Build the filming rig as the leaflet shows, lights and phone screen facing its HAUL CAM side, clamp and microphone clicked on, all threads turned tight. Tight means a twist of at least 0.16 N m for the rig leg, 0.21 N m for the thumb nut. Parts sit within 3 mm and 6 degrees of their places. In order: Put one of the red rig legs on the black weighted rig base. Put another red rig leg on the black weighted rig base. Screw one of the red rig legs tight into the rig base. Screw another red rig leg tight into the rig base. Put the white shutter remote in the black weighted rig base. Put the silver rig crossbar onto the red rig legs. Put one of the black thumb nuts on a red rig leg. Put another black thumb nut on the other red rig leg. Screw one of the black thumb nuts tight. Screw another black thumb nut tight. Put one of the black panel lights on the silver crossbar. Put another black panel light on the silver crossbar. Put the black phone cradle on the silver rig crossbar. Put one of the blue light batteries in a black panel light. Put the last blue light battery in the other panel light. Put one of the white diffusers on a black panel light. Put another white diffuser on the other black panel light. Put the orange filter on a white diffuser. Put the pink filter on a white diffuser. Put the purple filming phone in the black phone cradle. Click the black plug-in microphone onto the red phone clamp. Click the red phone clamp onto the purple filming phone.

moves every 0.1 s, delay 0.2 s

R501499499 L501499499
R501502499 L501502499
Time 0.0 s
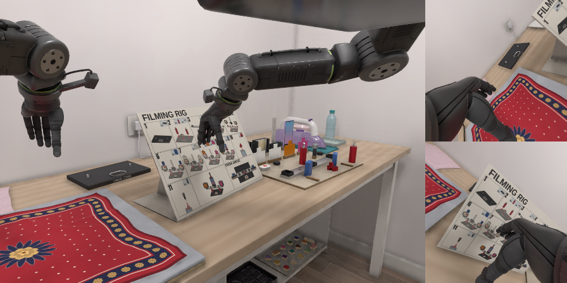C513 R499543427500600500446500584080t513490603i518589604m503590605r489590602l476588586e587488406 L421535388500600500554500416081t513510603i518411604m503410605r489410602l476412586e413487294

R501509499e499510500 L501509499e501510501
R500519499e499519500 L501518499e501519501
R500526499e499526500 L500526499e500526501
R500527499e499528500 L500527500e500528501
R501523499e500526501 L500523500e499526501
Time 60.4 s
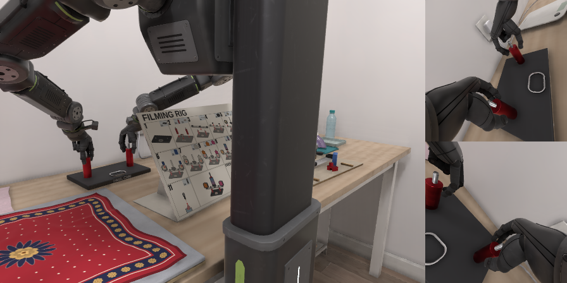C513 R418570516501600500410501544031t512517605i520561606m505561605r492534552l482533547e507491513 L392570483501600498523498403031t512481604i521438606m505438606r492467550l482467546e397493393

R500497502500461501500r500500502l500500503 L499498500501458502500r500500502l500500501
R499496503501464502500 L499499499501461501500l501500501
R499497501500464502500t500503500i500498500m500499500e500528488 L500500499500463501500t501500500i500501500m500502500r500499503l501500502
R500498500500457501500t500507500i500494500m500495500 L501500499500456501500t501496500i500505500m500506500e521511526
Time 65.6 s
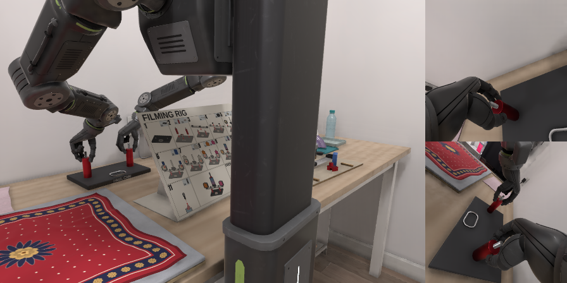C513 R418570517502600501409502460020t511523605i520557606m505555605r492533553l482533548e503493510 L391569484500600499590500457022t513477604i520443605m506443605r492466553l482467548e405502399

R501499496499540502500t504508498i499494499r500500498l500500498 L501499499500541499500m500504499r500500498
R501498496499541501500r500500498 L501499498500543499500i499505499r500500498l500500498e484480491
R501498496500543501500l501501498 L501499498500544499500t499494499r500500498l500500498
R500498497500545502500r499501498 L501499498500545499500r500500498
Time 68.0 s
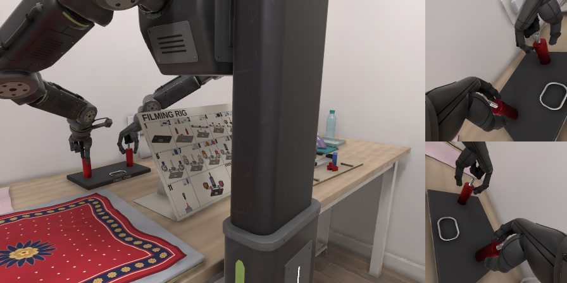C513 R419570516502600500400502503031t512518605i520561606m505561605r492534553l482534548e505487514 L392569483501600499562499421030t512482604i520439605m505439605r492467552l482467548e401499394

R500498499500450500500i500494500 L501499499500449501500t500495500
R501499498499447501500t500505500i500494500m500496500 L501500499499448501500i500504500m500504500
R501499496498461502500t500505500i500499500m500496500 L501500498499461501500t500496500i500504500m500504500
R502499496499487502500t500501500i500497499m501500500 L501500498499487501500t500501500i500505500m500504500
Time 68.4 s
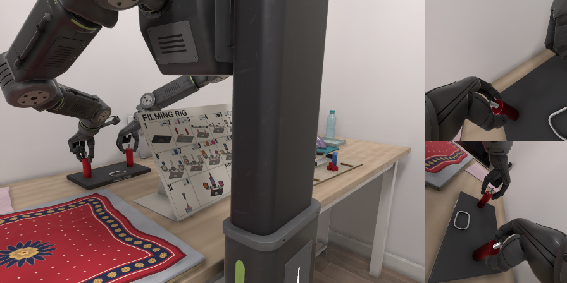C513 R418570517502600501410502456024t513521605i520558606m505557605r492534555l482533550e499494507 L391569484501600500592500460024t512479604i520442605m505442605r492467555l482467550e408503402

R501499498501521500500t501505499i499495499m500499500r500500499l500500499 L502500498499521500500t501497500i499500500m500501500
R502499498501543499500t501508498i499494499m500498499r500500497l501500498 L502500498499543500500t502492498i499502499m500502499r500499499l500500498e477491473
R502498498500550500500i499495499m500498499 L502499497500550500500t502490498i499503499m500503499r500500497
R501498497500546502500i499494498r500500498l501500498 L501499498500546500500i500505499l500500498
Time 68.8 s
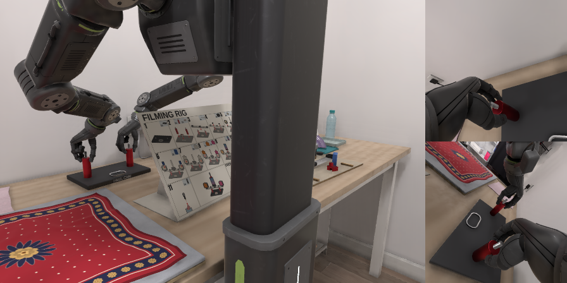C513 R418570517501600500415501447022t512522605i520557606m505556605r492534555l482533549e501494508 L391569484500600499595500469022t512479605i520443606m505444605r492467555l483467550e407503402

R501499497499541502500t502508498i499493498m500498499r500500498l500500498 L501499499500542499500t499492498i499507498m500505498r500500498l500500498
R501499496499540501500r500500498l500500498 L501499499500541499500t499493498m500506498r500500498
R501499496499542501500t503510498i499495499r500500498l500500498 L501499498500543499500r500500498l500500498e485481491
R500498497500544501500m500499500r500500498 L501499498500544499500
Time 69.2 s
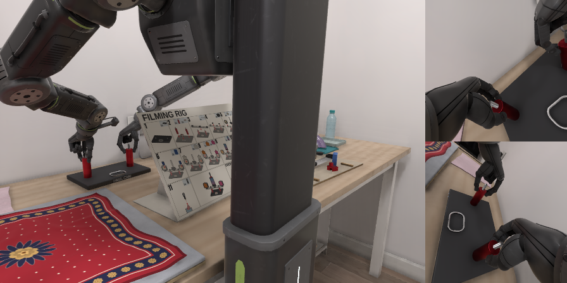C513 R418570517501600501400501497020t511522605i520556605m505555604r492534552l482533547e505487514 L391569484499600499567500426021t513477604i520443605m505443605r492467552l482467547e401499394

R500498498500546502500t505509498r500500498l500501498 L502499498500545499500i500505499r500500498l500499498
R500498499501546502500 L501499498500545499500
R500498499501546501500 L500499498501544499500r500500498l500499498
R499498498501548500500m500498499r500501499l500501499 L499499499501546499500
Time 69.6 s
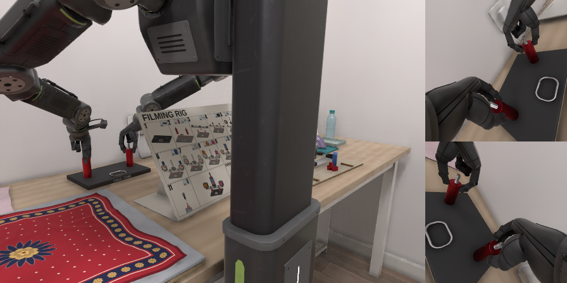C513 R419570517501600499410501544021t510522604i520556605m505555605r492534549l482534544e507492512 L392569484500600498523498403021t511477604i520444605m505443605r492467550l482466545e397492394

R499498498500551500500 L499499499501550499500
R499498498500551500500t504507498i499497499e469513476 L501499499501551499500t501494499i499504499m500504499r500499499
R499499498501538500500t501503500i500499500m500500501 L502498499502538498500t499498500i500501500m500501500r500499500
R500499498501522499500t500499500i500501500m500501500r500499501l500499501 Lt498500500i500499500m500499500r500500501
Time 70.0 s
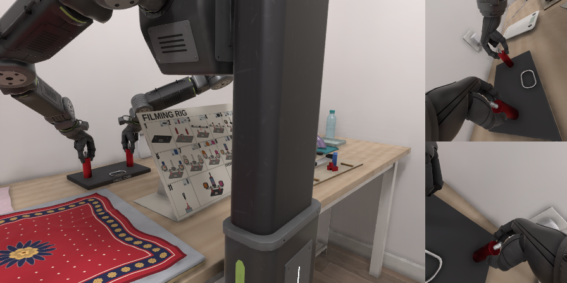C513 R419570517500600499446501584021t511522605i520556605m505555604r492535548l482535543e501498506 L391569484498600498470497405021t513477604i520443605m505443605r492467548l482465544e400494399

R500498499i500502500m500502500 Lt498501500m500498500
R501499499t501499500i500503500m500502500 Lt498501500i500498500m500497500
Rt501498500i500503500m500502500 L502499499t499502500i500497500m500497500
Rt501497500i500504500m500503500 Lt500502500
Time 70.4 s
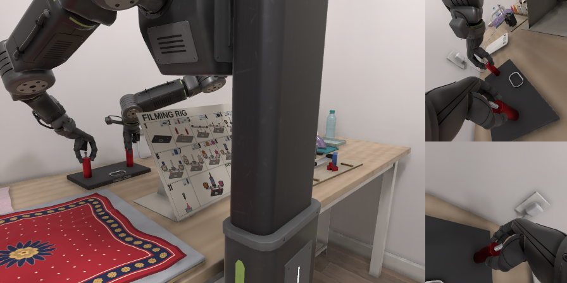C513 R418570516500600500469500595025t510519605i520557605m505557605r492534549l482534544e497499503 L391569483500600500447500415024t512478604i520442605m505442605r492466549l482465544e403496402

Lt500502500l500500501
Rt501499500m500502500r500500502l501499502 Lt500502500r500500503l500502502
R501499499500490500500 L501499499500491500500t501502500l500502504
R501499499500474500500m500501500r499501504l500500504 L500499499499474501500m501500500r500501503l500501504
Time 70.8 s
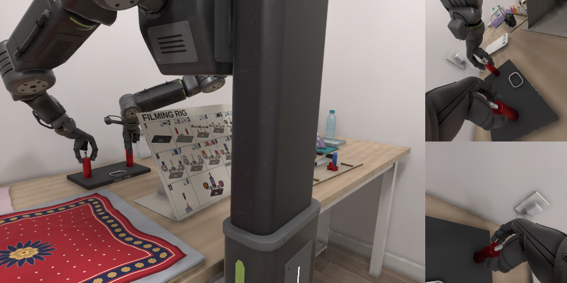C513 R418570516500600500470500595031t511517605i520561605m505560605r492534549l482534544e497499503 L391569484500600500447500415029t512480604i520439605m505439605r492466549l482465544e403496402

R502499499500458500500t501501500r500500503l500500503 L500499498499459501500r499500502e481483479
R502499499500453501500r500500503 L502498498500453501500r499499503l500500502
R502499499500453501500l500500502 L504498498502454500500r500500502e487483489
R502499500499455501500r500500502 L505499499502456499500r500500502e497503488
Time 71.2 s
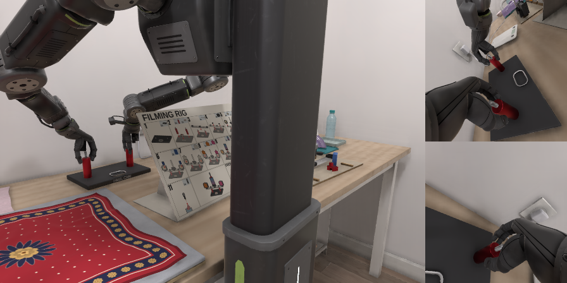C513 R418570516501600500443501582031t512517605i520561605m505561605r492534553l482533548e503497508 L390569483498600498474497403030t512482604i520439605m505439605r492467553l482467548e398491397

R501499500499455500500e507479514 L504499500502455499500l501500501e506520488
R501499499499454500500 L501499500502454500500
R501498499499454501500 L499498500502453501500
R501498500500456501500 L499498500501455501500
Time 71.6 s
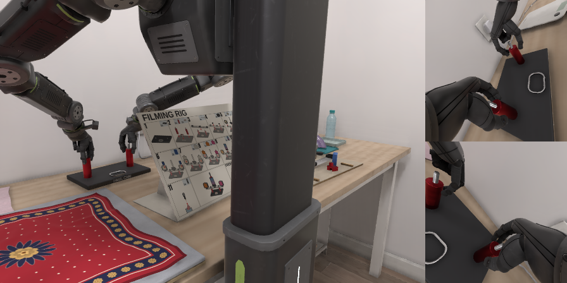C513 R419570516501600500410501543031t512518605i520561605m505561605r492534556l482533550e507491512 L392570483500600498524498403030t513482604i520439605m506439606r492467555l482467550e397494393

R500497503500460502500 L499498500501458501500
R499496502500463502500 L499499499500460501500
R499497501500462502500t500504500i500497500m500498500 L500500499500460501500t500497500i499503500m500503500e518511521
R500498499500452501500t500506500i500495500m500496500 L501500499499452501500t500495500i499505500m500506500
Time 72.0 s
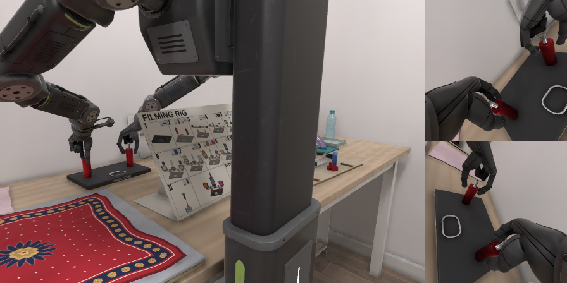C513 R419570517502600500400502495031t512518605i520561605m505561605r492534556l482533550e504487513 L392569484501600500567499426030t513482604i520439605m506439606r492467556l482467550e402501395

R501499499499445501500t500506500i500495500m500496500 L501500499499446501500t500495500i500505500
R501499496498456502500t500505500i500494500m500496500 L501500498499456501500t500496500i500505500m500506500
R502499495498477502500t500499500i500499500m500496501 L501500497499477500500t501498500i500501500m500502499
R502499497501512500500t500503499i500497499m500499500 L501500497499511500500t501493498i499502499m499504498r500499499l500500499
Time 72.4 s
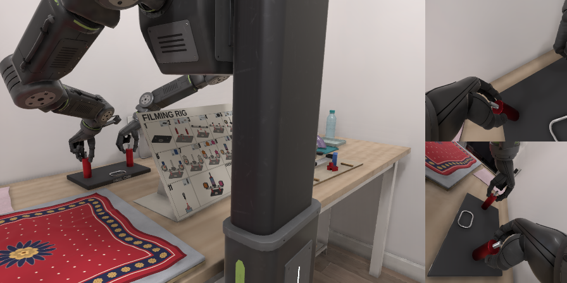C513 R418570517501600500416501446023t513523605i520559606m505557605r492534556l482533550e496495505 L391569484500600500595500470023t512479605i520444606m506443606r492467556l482467550e410504404

R502499498502539499500t501509498i499496499m500499499r500500498l500500499 L502500497499538500500t502490498i499503499m499505498r500500497l500500498e479493476
R502498498501549500500t501512497i499495499m500498498l501500498 L501500497500549500500
R501498497500547502500t502510498r500500497 L501499497500547500500t500491498i500505499m500506498r500500498l501500498
R501498496499542502500i499493498m500497499l501500498 L501500498500542499500i500506499r500500498l501500498
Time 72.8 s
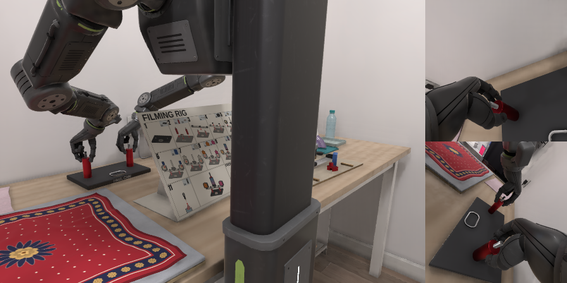C513 R419570517502600501407502464020t512524604i520558606m505555605r492534554l482533549e503493510 L391569484500600499588500453021t514477605i520443606m505443606r492467553l482467548e406503400

R501498496499539501500r500500498l500500498 L501500498500540499500t499492498r500500498
R501498496499540501500r500500498l500500498 L501500498500542499500r500500498l500500498e485483490
R500498496499542501500 L501500498500543499500
R500498497500545502500t505510497r500500498l500500498 L501500498500545499500r500500498l500500498
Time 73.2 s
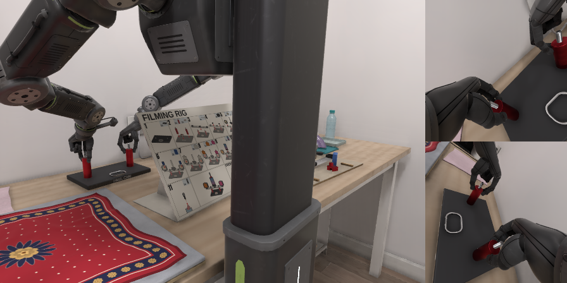C513 R419570517502600500400502510020t510523605i520557605m505555605r492534552l482533547e505486514 L391569484500600499556499417021t513477604i520444606m505443606r492467551l483467546e400499393

R500498498501547502500 L501499498500545499500
R499498498501547501500t507510497i499495499r500500498l500501498 L500499498500546499500
R499498498501548501500 L499499498501546500500r500499498l500499499
R499497498501551500500 L499499499501549499500
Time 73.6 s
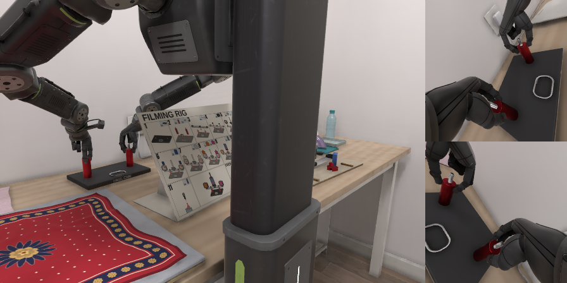C513 R419570517501600499414501551020t510523604i520557605m505555605r492534550l482533545e507494511 L392569484500600498515498401020t512477604i520444606m505443606r492467549l482467544e397492394

R499498498501553500500t505510498e469514476 L500499499501552499500t501493498
R499498498501543500500t502505500i500498500m500499500 L501499499502543498500t500497499i499502499m500503499r500500501
Rt499500500i500501500m500501500 L502499499t499500500i499500500m500499500r500501501l500501501
R499498498500498499500t500499500 L502499499501499499500t499501500i500499500m500498500
